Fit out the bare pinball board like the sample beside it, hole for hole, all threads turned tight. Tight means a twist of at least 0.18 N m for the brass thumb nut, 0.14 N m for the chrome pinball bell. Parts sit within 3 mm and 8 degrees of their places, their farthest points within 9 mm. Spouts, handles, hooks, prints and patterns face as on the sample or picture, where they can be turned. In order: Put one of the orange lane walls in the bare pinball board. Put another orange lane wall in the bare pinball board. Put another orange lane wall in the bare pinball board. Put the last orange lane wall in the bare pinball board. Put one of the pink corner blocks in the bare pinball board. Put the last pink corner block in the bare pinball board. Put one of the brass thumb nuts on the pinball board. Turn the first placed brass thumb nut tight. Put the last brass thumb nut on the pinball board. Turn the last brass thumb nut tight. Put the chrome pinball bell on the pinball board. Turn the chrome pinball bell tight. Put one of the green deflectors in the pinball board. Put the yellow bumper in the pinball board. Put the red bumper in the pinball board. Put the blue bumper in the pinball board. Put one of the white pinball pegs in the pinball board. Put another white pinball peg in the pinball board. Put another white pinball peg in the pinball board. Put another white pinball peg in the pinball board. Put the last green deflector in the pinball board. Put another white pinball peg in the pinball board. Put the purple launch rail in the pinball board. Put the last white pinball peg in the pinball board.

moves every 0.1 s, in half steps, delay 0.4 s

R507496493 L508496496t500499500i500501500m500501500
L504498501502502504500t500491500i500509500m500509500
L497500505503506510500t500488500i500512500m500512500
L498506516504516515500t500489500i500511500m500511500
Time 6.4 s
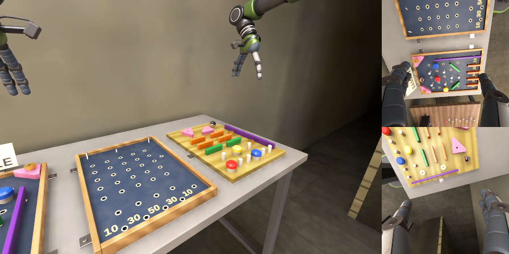C521 R555517449500600500459500591126t500425646i512574647m488574647e599430401 L404517338500600500542500409126t500575645i512426647m488426647e475446319

L506510526504528518500t500489500i500511500m500511500
R506498495 L529514532504542515500t500489500i500511500m500511500
L552514534499554509500t500489500i500511500m500511500
L573516532496562502500t500489500i500511500m500511500
L583514532494566498500t500489500i500511500m500511500
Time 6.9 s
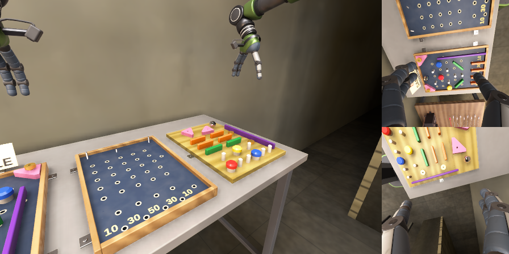C521 R555517449500600500459500591126t500425646i512574647m488574647e599430401 L403518340495600502536504407108t500563646i512438647m488438647e477450319

L585516528492566497500t500494500i500504500m500504500
L581516531492566497500t500491500i500507500m500507500
L582518529492564497500t500497500i500503500m500503500
L582518529493564495500t500493499i500506499m500506499
L584518527495566494500t500480496i500516498m500516498
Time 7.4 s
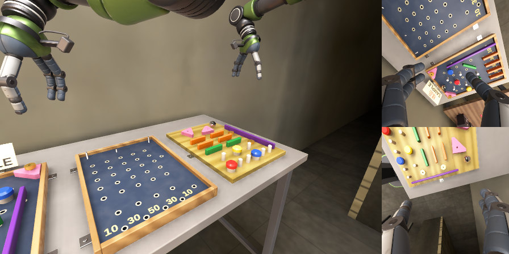C521 R555517449500600500459500591126t500425646i512574647m488574647e599432401 L415522348492600504493504400076t500547646i512454647m488454647e493474319

L584518527495566494500t500493499i500505500m500505500
L581518528496566495500t500504500i500498500m500498500
L580520529497564498500i500493501m500493501
L576520532498564499500
L575520533498566499500
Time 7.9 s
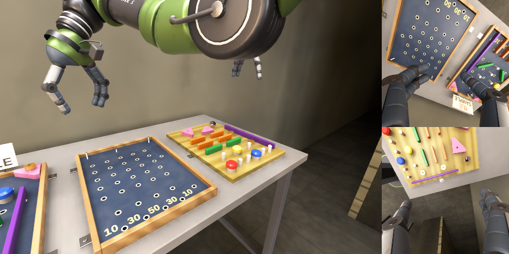C521 R555517449500600500459500591126t500425646i512574647m488574647e599432401 L431526354496600502450500414059t500537645i512461646m488461646e510488317

L572520534498566499500
L572520534498566499500
L572520534501564498500
L572520534501566498500
L570520532501566498500
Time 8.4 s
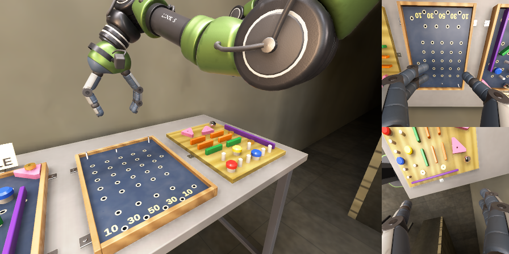C521 R555517449500600500459500591126t500425646i512574647m488574647e599432401 L449531362499600500411499454064t500541645i512460647m488460647e525497312

L570520532500566500500
L569518534502564501500
L569518534502564501500
L566518532501560498500
L559516527501554498500
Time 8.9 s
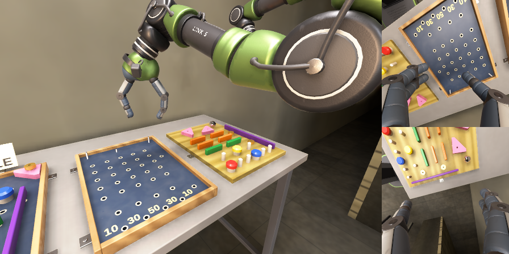C521 R555517449500600500459500591126t500425646i512574647m488574647e599432401 L465536370500600499400500504064t500541645i512460647m488460647e536502306

L545512520501540498500
L528506512501526498500
L515502506
L506500502500504500500
hold
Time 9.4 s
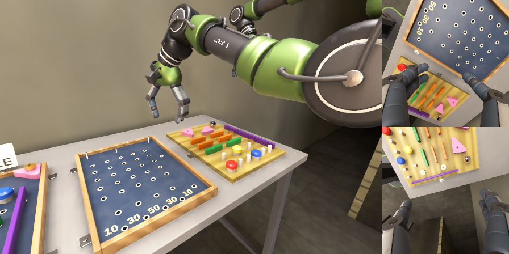C521 R555517449500600500459500591126t500425646i512574647m488574647e599432401 L479540377500600500412500548064t500541645i512460647m488460647e543505301

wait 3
R506496495
L502496497
L505496496
hold
L504498498
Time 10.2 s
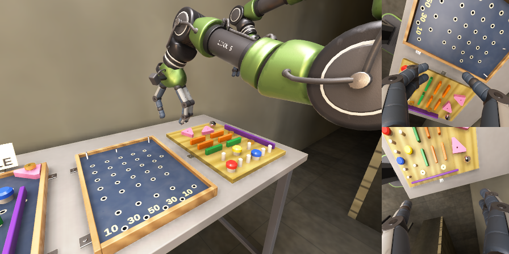C521 R555517449500600500459500591126t500425646i512574647m488574647e599432401 L481541378500600500416500555064t500541645i512460647m488460647e545505300

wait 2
R506498495
R506508495e500512500 L501508498e498510503
R506524495e500528500 L501524498e498526503
R505542493e501552498 L501544498e499542502
R503556495e503578495 L503556500e500550500
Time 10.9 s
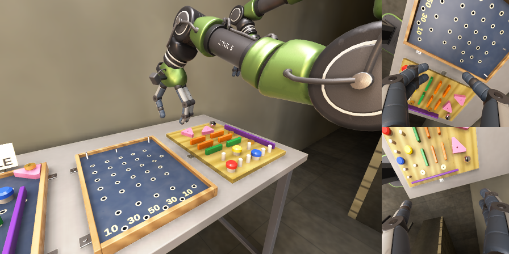C521 R555517449500600500459500591126t500425646i512574647m488574647e599432401 L481541378500600500416500555064t500541645i512460647m488460647e545505299

R503562495e503584495 L503562500e500552500
R505558496e504574498 L503558500e500552500
R506552495e503562500 L501552498e499552502
R506548495e503558500 L502550497e499552502
R506542495e500550500 L502544497e498552503
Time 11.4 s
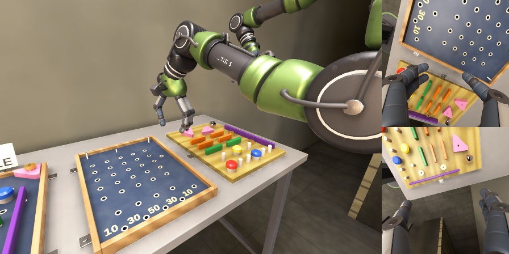C521 R555525449500600500459500591126t500425646i512574647m488574647e599438401 L481549378500600500416500555064t500541645i512460647m488460647e545512299

R505528496e498528503 L503530500e497544505
hold
hold
R505498493
hold
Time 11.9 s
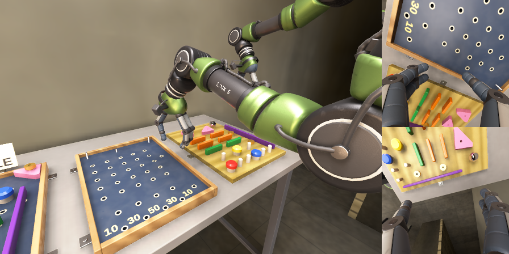C521 R556537449500600500459500591126t500425646i512574647m488574647e599452401 L481561378500600500416500555064t500541645i512460647m488460647e545524299

hold
hold
B500501497
B501505486
B503511469
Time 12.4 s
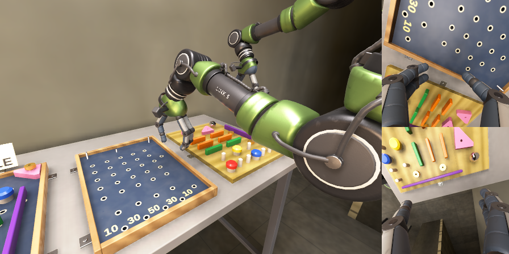C521 R555538449500600500459500591126t500425646i512574647m488574647e599453401 L481562378500600500416500555064t500541645i512460647m488460647e545527300

B505516453
B506520441
B506523434
B507524431
B507523434
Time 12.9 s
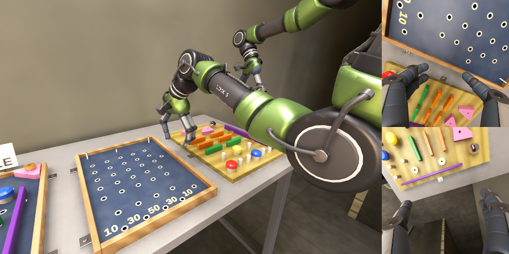C521 R563538452500600500464500593126t500425646i512574647m488574647e602453401 L485562386500600500420500560064t500541645i512460647m488460647e543527302

R505496493 B506520441
B504516452
B503511467
B501506484
hold
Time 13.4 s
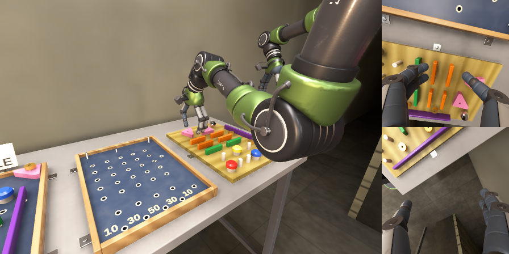C521 R591538459500600500488500599126t500425646i512574647m488574647e617453400 L499562413500600500437500577064t500541645i512460647m488460647e536527318

hold
hold
L501498498
hold
hold
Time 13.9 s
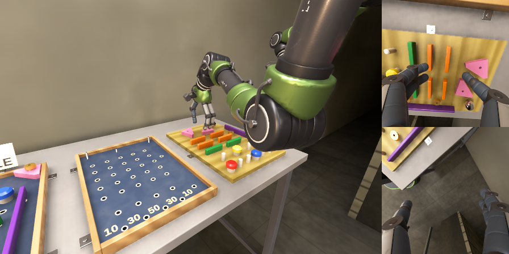C521 R601538459500600500496500600126t500425646i512574647m488574647e623452399 L505562421500600500443500582064t500541645i512460647m488460647e534527325

hold
hold
L502490497t500497501i500502500m500502500
L501484498t500489501i500511500m500511500
L501480498t500488500i500512500m500512500
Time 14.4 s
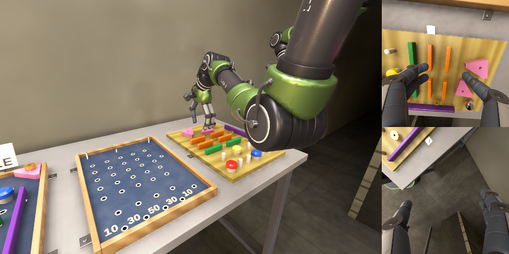C521 R601538459500600500496500600126t500425646i512574647m488574647e623453398 L505562421500600500443500582064t500541645i512460647m488460647e534527325

L500486500t500488500i500512500m500512500
L501502498t500488500i500512500m500512500
L501522498t500495499i500504499m500504499
L502542497t500486495i500511497m500511497
L501552498t500498500i500502500m500502500
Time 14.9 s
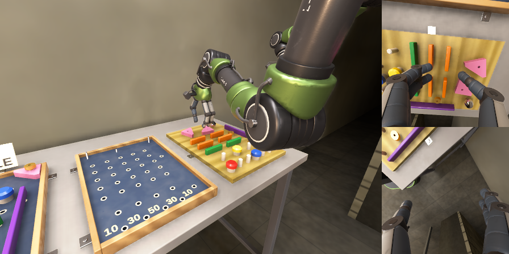C521 R601538459500600500496500600126t500425646i512574647m488574647e623453399 L505560421500600500443500582046t500532646i512469647m488469647e534527325

L501546498t500488497i500509498m500509498
L501532498t500503502i500500501m500500501
L501516498t500494499i500505499m500505499
Lt500505502i500498501m500498501
hold
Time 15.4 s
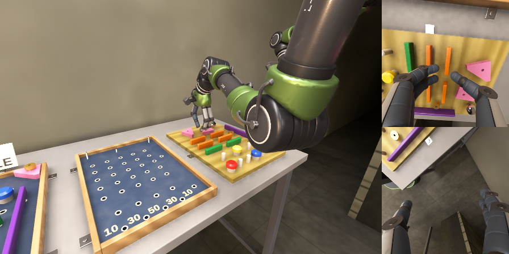C521 R601538459500600500496500600126t500425646i512574647m488574647e623453399 L505567421500600499443500582023t500519644i512480646m488480646e535527324

hold
hold
L497500498
L492506497
L490512497
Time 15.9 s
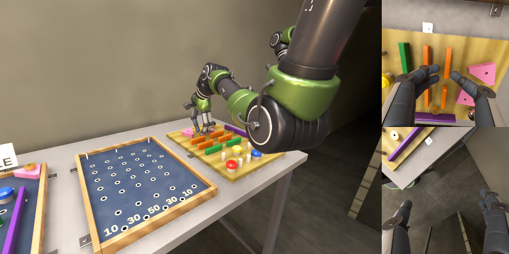C521 R601538459500600500496500600126t500425646i512574647m488574647e623453398 L505570421500600500443500582021t500519645i512481646m488481646e535527323

L491518496
L492528497
L497536498503500500500
L500532497
L502522497
L501510498500500500500
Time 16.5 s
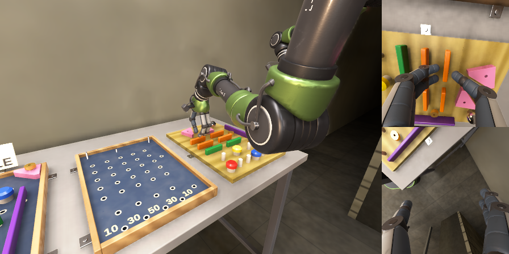C521 R601538459500600500496500600126t500425646i512574647m488574647e623453399 L503572421500600500443500582023t500521645i512480646m488480646e534527323

hold
hold
hold
L500500497t500496500i500503500m500503500
Li500504500m500504500
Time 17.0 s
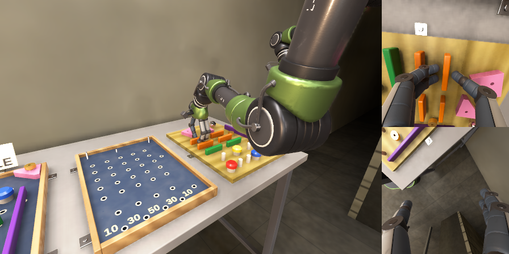C521 R601538459500600500496500600126t500425646i512574647m488574647e623453399 L503579421500600500443500582023t500521645i512480646m488480646e535527322

Lt500496500
L501500498t500496500i500504500m500504500
Lt500496500i500504500m500504500
Lt500496500
Lt500496500i500504500m500504500
L501496498t500501500i500504500m500504500
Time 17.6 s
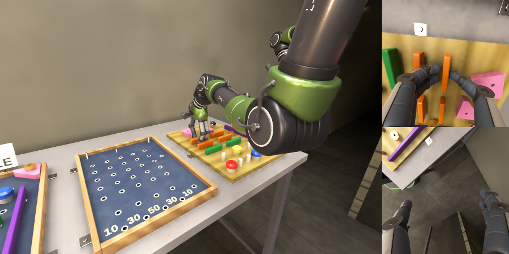C521 R601538459500600500496500600126t500425646i512574647m488574647e623453399 L503579421500600500443500582017t500517645i512483646m488483646e534527322

L501490498t500496498i500503499m500503499
L501482498t500487494i500509496m500509496
L501462498500498500500t500478489i500514493m500514493
L501442496t500478489i500515493m500515493
L499430484500492500500i500516493m500516493
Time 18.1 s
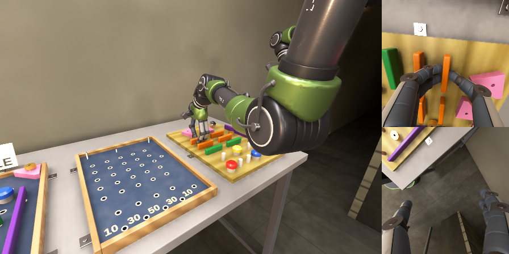C521 R601538459500600500496500600126t500425646i512574647m488574647e623453399 L503579421500600500443500582010t500514646i512487647m488487647e534527322

L495432472500486500500
L492450453498474499500
L487470439498464499500
L485486428498458499500
L484496425498456499500
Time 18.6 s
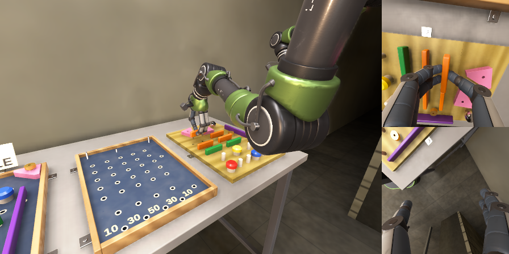C521 R601538459500600500496500600126t500425646i512574647m488574647e623453399 L502569420500600500441500580006t500511644i512488646m488488646e534527323

L485498424498456499500
L484500422498456499500
L484500422498456499500
L484498422498456499500
L484498422498456499500
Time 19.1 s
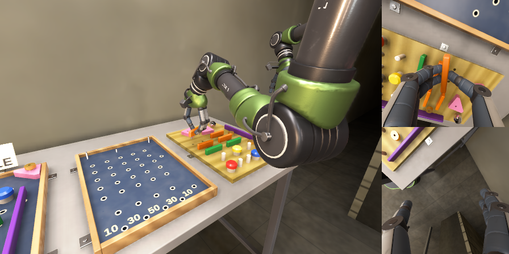C521 R601538459500600500496500600126t500425646i512574647m488574647e623453399 L499564406502600500420501560006t500511644i512488646m488488646e536528315

L484498422498456499500
L485500424498456499500
L483498424498456499500
L485500424498456499500
L484500422498454499500
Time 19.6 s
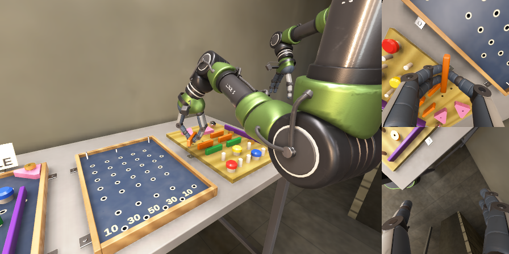C521 R601538459500600500496500600126t500425646i512574647m488574647e623453398 L495564389503600500405503530006t500511644i512488646m488488646e539529305

L484498422498454499500
L484498422498456499500
L484498422500456497500
L484500422500456497500
L485498424498456499500
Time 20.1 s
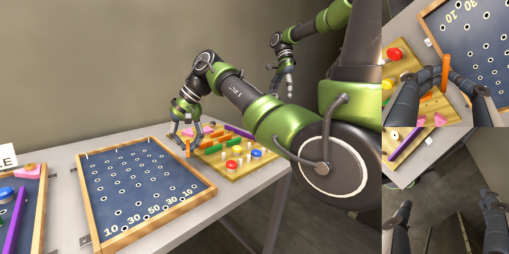C521 R601538459500600500496500600126t500425646i512574647m488574647e623453398 L492564372504600501400504496006t500511644i512488646m488488646e543529297

L484500425498456499500
L486508429500460500500
L487518439500464500500
L492536455500476500500
L497548473500486500500t500481491i500517492m500517492
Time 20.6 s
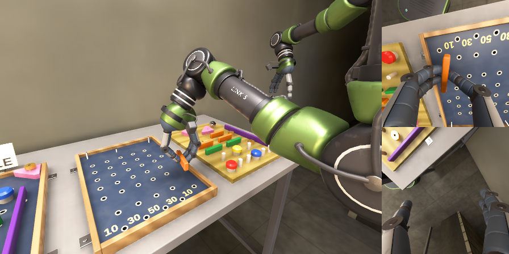C521 R601538459500600500496500600126t500425646i512574647m488574647e623453398 L488564355505600503408506462006t500511644i512488646m488488646e548528291

L499546487500494500500
L500534493
L500516497
hold
hold
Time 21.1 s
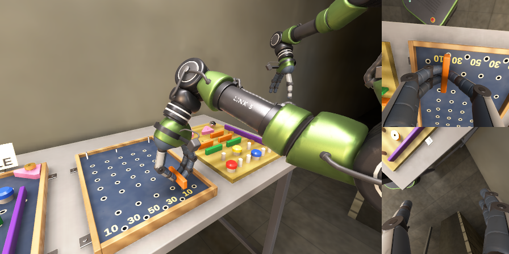C521 R601538459500600500496500600126t500425646i512574647m488574647e623453398 L486571345505600504418506444006t500511644i512488646m488488646e554526288

hold
L501500498
L501504498
L501508498
L502512497
L502512497
L501512498
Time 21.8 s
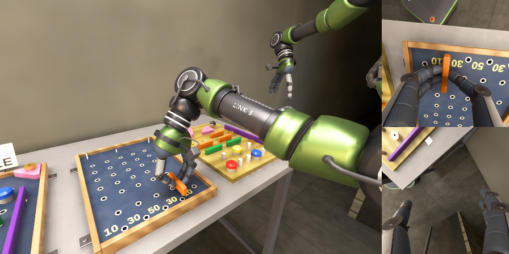C521 R601538459500600500496500600126t500425646i512574647m488574647e623453398 L486574345505600504418506443006t500511644i512488646m488488646e554526288

L501512498
L501512498
L501512498
L501516498
L501516498
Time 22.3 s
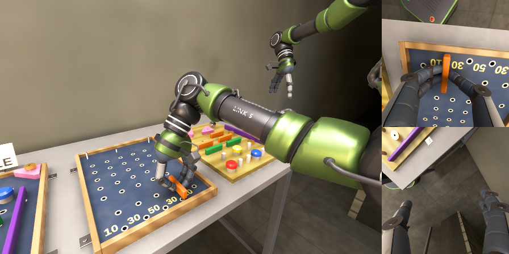C521 R601538459500600500496500600126t500425646i512574647m488574647e623453398 L486577344505600504418506443006t500511644i512488646m488488646e555526288

L501516498
L502516497
L502518497
L502524497
L501528498t500480490i500515494m500516494
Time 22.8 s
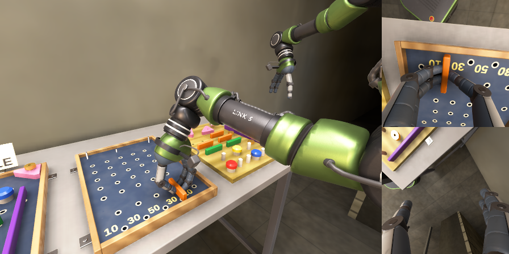C521 R601538459500600500496500600126t500425646i512574647m488574647e623453398 L485579345505600504418506443006t500511644i512488646m488488646e554526288

L498500499500500500500
L501500498
hold
hold
hold
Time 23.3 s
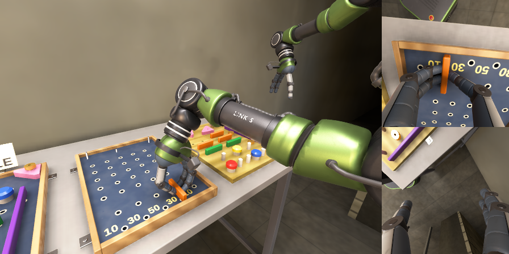C521 R601538459500600500496500600126t500425646i512574647m488574647e623453398 L485580345504600504418506443006t500511644i512488645m488488645e555526288

hold
L504500498t500482492i500515494m500515494
Lt500492497i500507498m500507498
L504500498498500499500t500501500i500499500m500499500
Lt500501500i500498500m500498500
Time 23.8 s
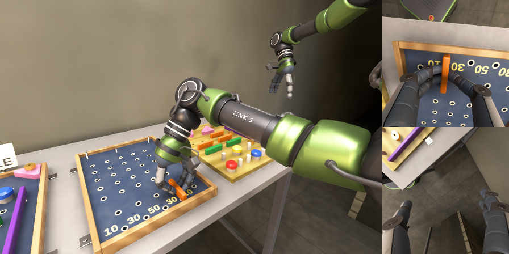C521 R601538459500600500496500600126t500425646i512574647m488574647e623453398 L485579345504600504418506443006t500511644i512488646m488488646e555526287

Lt500502500i500497500m500497500
Lt500503500i500496500m500496500
Li500497500
L501498498t500502499
L501494498t500503500i500498500m500497500
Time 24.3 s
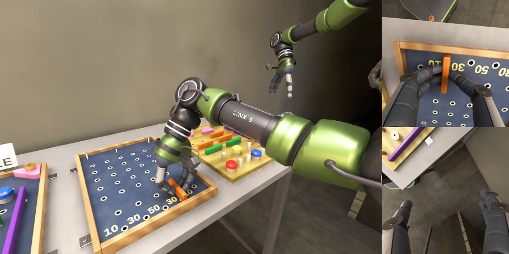C521 R601538459500600500496500600126t500425646i512574647m488574647e623453398 L485579345504600504418506443009t500513644i512487646m488487646e555526287

L501488498t500504501i500497500
L500472500
L502452501t500503501
L506442512500506500500m500499500
L515448530500516500500
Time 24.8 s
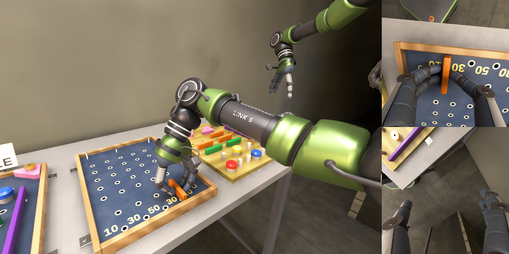C521 R601538459500600500496500600126t500425646i512574647m488574647e623453398 L486579344505600504418506443017t500516644i512483646m488482646e555526287

L525464552500526500500
L534482570500536500500t500501500
L539492584499542502500
L541498590500546503500
L543498594502546501500
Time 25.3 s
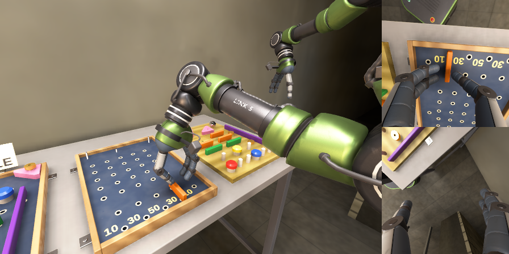C521 R601538459500600500496500600126t500425646i512574647m488574647e623453398 L487570347505600503416506446023t500520645i512480646m488480646e553526288

L545498593502546501500
L543498594502546501500
L542498593502546501500
L543500592500546500500
L543498592502546501500
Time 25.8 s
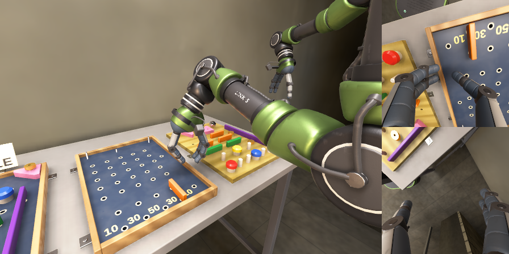C521 R601538459500600500496500600126t500425646i512574647m488574647e623453398 L494568365504600501403504475024t500521645i512480646m488480646e545528292

L543498592502546501500
L542498593502548501500
L542498593502548501500
L542498593502546501500
L543498592502546501500
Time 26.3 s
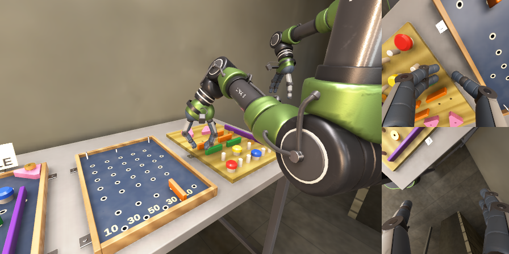C521 R601538459500600500496500600126t500425646i512574647m488574647e623453398 L504568387503600499401503510024t500521645i512480646m488480646e540529303

L543498592502546501500
L543498592502546501500
L543498592504546501500
L541496590504546501500
L540498585503544500500
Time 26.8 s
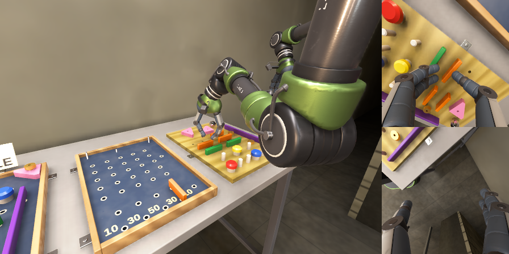C521 R601538459500600500496500600126t500425646i512574647m488574647e623453398 L512568406502600499409502542024t500521645i512480646m488480646e538528316

L536502574502538501500
L527514556502528501500
L516530533503516500500
L508550513503508500500
L503556502
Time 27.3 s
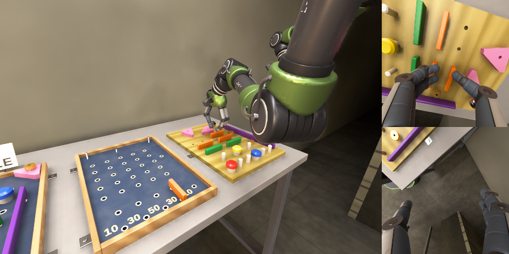C521 R601538459500600500496500600126t500425646i512574647m488574647e623453398 L522568429500600499432501573024t500521645i512480646m488480646e538525331

L501546498
L501526498
L501510498
hold
hold
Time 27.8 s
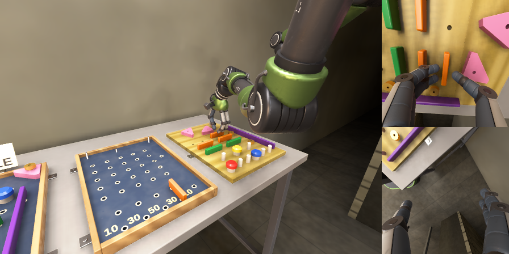C521 R601538459500600500496500600126t500425646i512574647m488574647e623452399 L525576437500600500443500582024t500521645i512480646m488480646e538524336

hold
Lt500496500i500504500m500504500
hold
Lt500496500m500504500
Lt500496500i500504500m500505500
Lt500496500i500504500
Lt500496500m500505500
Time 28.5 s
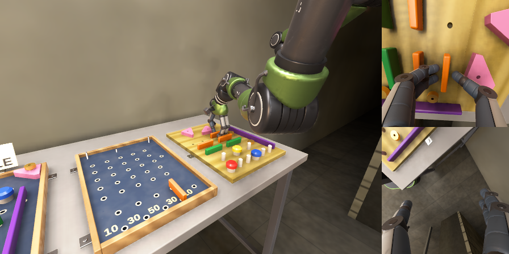C521 R601538459500600500496500600126t500425646i512574647m488574647e623453399 L525579437500600500443500582023t500521645i512481646m488481646e538524335

Lt500496500i500504500m500505500
Lt500501500i500504500m500505500
Lt500497499i500502500m500502499
Lt500488495i500508497m500508496
Lt500479490i500513494m500514493
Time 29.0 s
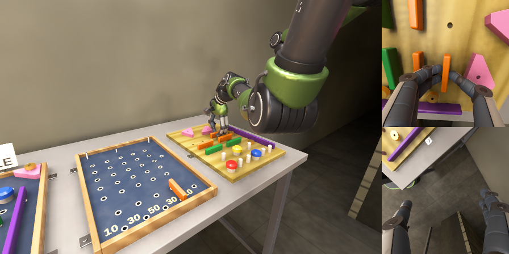C521 R601538459500600500496500600126t500425646i512574647m488574647e623453399 L525579437500600500443500582012t500515645i512486646m488486646e538524335

Lt500478488i500516492m500517492
L500496497t500479489m500518492
L500488497
L500474497i500517492
L501452496
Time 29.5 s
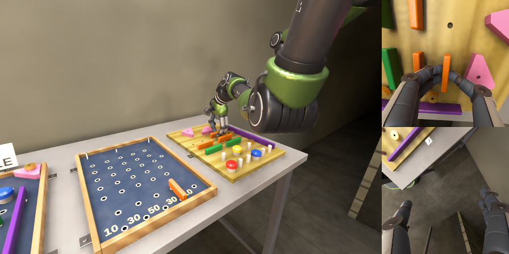C521 R601538459500600500496500600126t500425646i512574647m488574647e623453399 L525579437500600500443500582007t500512645i512488646m488488646e538524335

L497436490500496500500
L490428476500490500500
L480438456498480499500
L468458431498470499500
L460478415498462499500
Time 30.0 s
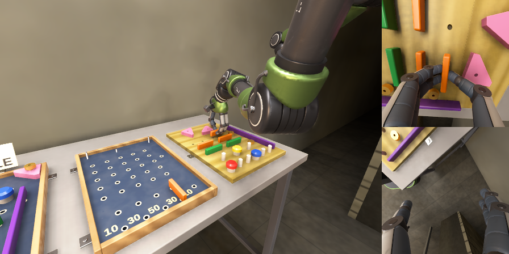C521 R601538459500600500496500600126t500425646i512574647m488574647e623453399 L525576437500600500443500582006t500511644i512488646m488488646e538524335

L455492404498458499500
L452496402498456499500
L450498401498456499500
L450500401497456500500
L453500400498456499500
